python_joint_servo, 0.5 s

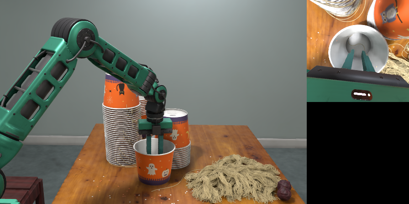R joints 45 37 4 91 3 51 -54, 738 -502 83, 0 0 -100, 17 -99 0, 30. Camera -474 -516 663, 96 2 -27, 2 -100 1
arm.servo_j([0.782, 0.653, 0.062, 1.594, 0.046, 0.885, -0.941])
arm.gripper.move(0.030)

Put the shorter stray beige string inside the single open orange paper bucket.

arm.servo_j([0.774, 0.539, 0.049, 1.493, 0.037, 1.101, -0.937])
